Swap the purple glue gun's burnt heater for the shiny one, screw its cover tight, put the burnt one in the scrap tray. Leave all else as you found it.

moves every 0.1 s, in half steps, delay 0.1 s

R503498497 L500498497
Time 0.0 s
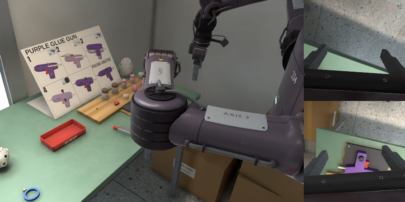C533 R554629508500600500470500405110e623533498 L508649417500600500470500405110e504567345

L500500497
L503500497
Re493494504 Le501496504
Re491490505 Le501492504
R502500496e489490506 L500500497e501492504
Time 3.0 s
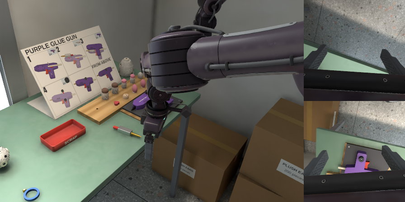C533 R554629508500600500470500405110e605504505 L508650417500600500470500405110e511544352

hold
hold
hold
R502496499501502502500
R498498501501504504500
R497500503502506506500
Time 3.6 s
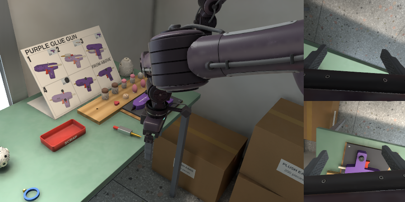C533 R553629508499600500469500405110e605503505 L508649417500600500470500405110e511544352

R495500507503512510500
R492502509504516515500
R489504512504520517500
R487504513505524519500
R484502516506528523500
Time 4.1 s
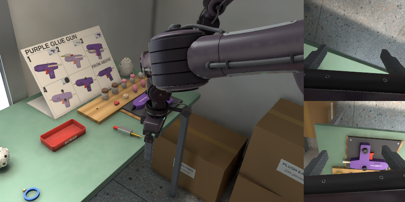C533 R551631512487599504456498410110e612507506 L508649417500600500470500405110e511544352

R483502517506532526500
R484502518504536527500e544536497
R484502518504540530500e546540493
R484500518504546530500e551546489
R487498516503550532500e553558482
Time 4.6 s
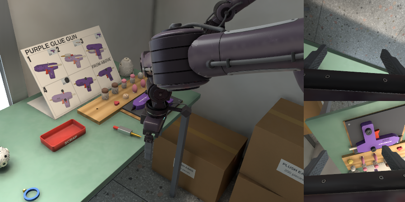C533 R545632517466593516430486430110e626517505 L508649417500600500470500405110e512543352

R486498514501554533500e553566477
R490498510500556534500e547568472
R492498506498558533500e542574466
R498500504497562528500e538584458
R499500498495564525500e530590452
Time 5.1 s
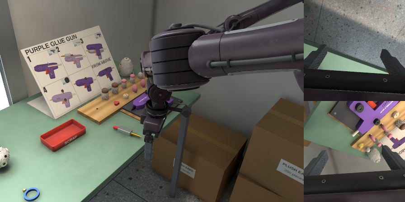C533 R541633521455581538411461476110e640535498 L508649417500600500470500405110e512543352

R504504489491564523500e521592447
R503506479489564522500e511590441
R505510468487564519500e499590436
R502510455483562517500e488586435
R499512442480560514500e479582434
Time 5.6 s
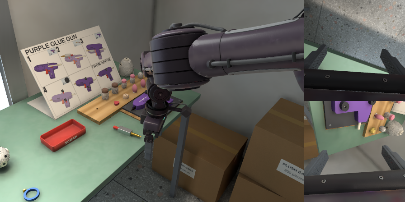C533 R542635516468578554424445535110e645560483 L508649417500600500470500405110e512543352

R497512430476556512500
R492508421475554510500
R487504412472550507500
R482500406471546506500
R481496404470542504500
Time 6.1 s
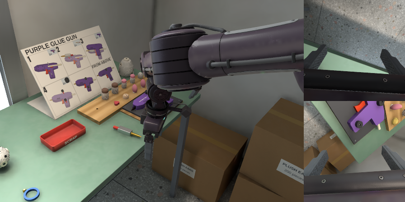C533 R540638498486587546456452576110e638579464 L508649417500600500470500405110e512543352

R480490403468538503500
R478484404470532501500
R478482407472528500500
R480480413473524499500
R481476420476520499500
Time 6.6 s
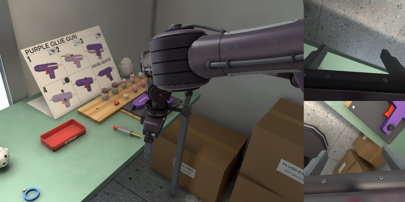C533 R534635472496597522487477597110e626589446 L508649417500600500470500405110e512543353

R483476432479516499500
R486478442482512497500
R489480452485508497500
R492484462489506499500
R497488477493504501500
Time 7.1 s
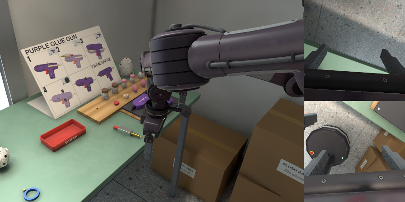C533 R529629453500600502501498600110e617592436 L508649417500600500470500405110e512543353

R498494488
hold
hold
hold
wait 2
R505498496
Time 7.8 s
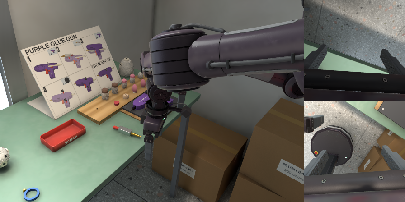C533 R529628451500600500502500600110e616592435 L508649417500600500470500405110e512543353

hold
hold
hold
R500498497500500500460 L497496477500514500460
R500498497500500500460 L489492452501530502460
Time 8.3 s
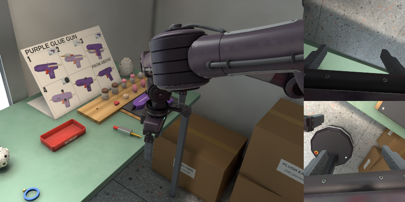C533 R529628451500600500502500600110e616592435 L508649417500600500470500405110e512543353

R500498497500500500460 L483490429501544502460
R499498493 L479490414502552499500
R492504478502500499460 L477488405500558497460
R484512459502500499460e486500517 L477488405500560500460e478458433
R475520441500500500467e477500522 L478490407500558500468e483454436
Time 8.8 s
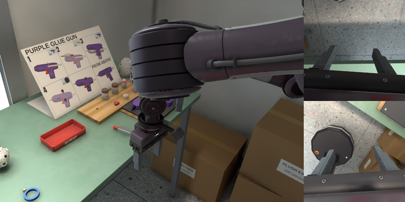C533 R528628449500600500502500600079e615592435 L503647398500600501433501426074e504537335

R467524429e464500522 L478488407500558500500e489462434
R465526423e456498516 L475488407500560500500e496478423
R465526420e449498504 L475488407500560500500e504490417
R466524421e447498492 L477490405500560500500e509492417
R469522427e448498481 L478488407500560500500e515494418
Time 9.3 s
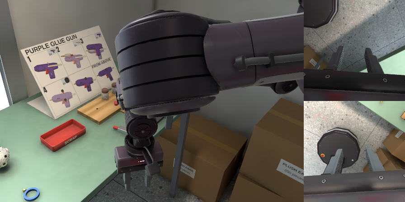C533 R518636428501600500502500600046e606592440 L496644369500600501402500479042e503528314

R476518445e457496479 L479488411498558501500e518490428
R485512463 L481490420498552501500e520494437
R493504482 L483492439500542500500e517494452
L491494458499530498500e511496473
L498494481e505498488
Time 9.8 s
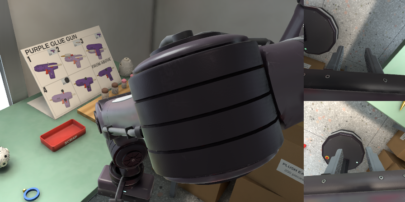C533 R513640416501600500502500600046e597591436 L490642349500600501403500524042e508525294

L502498496498504501500e500500500
Le498502504
hold
hold
hold
L504496502
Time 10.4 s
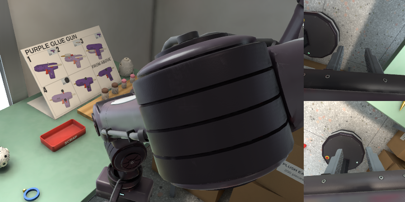C533 R513640417500600500502500600046e597591436 L489641346500600500405500530042e509525292

R505500503 L504496502
hold
L503498500
R501498502
hold
B502498498
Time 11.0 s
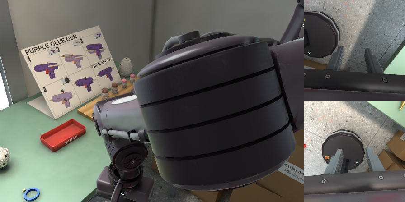C533 R513640417500600500502500600046e597591436 L490641346500600500405500530042e509525292

B508493494
B516485488
B524476481
B530469475
B536463471
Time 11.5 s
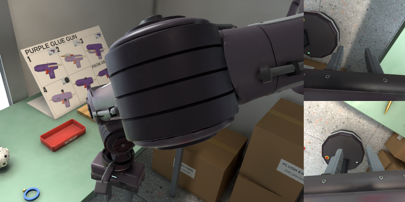C533 R510640431500600500507500600046e595591444 L484641361500600500406500534042e502525304

L504498505500500500500 B541459467
B544456465
B545455463
B545454463
B543456465
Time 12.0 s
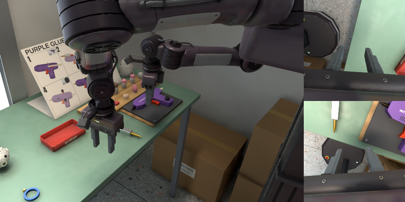C533 R504640474500600500520500598046e591591474 L469641409500600500411500546042e480525347

B540459467
B536463470
B530469475
B524476481
L502498493 B517484487
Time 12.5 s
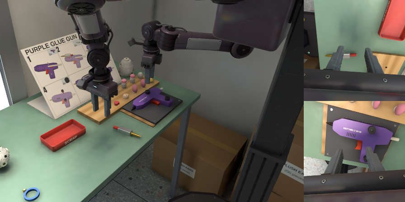C533 R505640512500600499531500595046e591591503 L462641451500600500417500556042e465525389

B508493493
hold
hold
hold
hold
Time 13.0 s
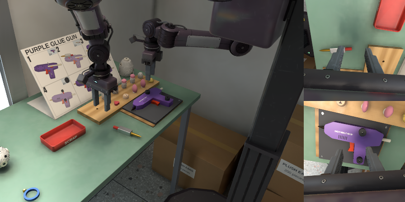C533 R505640516500600500533500595046e591592509 L461641456500600500418500557042e463525398

hold
hold
hold
hold
R504500499500500500496 L503498497
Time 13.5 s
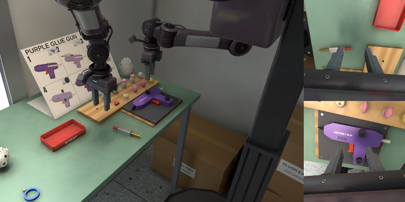C533 R505640517500600500533500594046e591591509 L461641457500600500418500558042e463525398

R502518506
R499540514
R498560523501500502500
R498570525
R501570520
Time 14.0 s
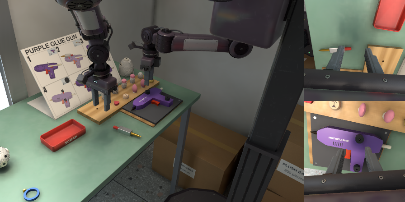C533 R504650520500600500533500594042e590592504 L461641457500600500418500558042e463525398

R501560514
R502546509
R503532503
R503516500
hold
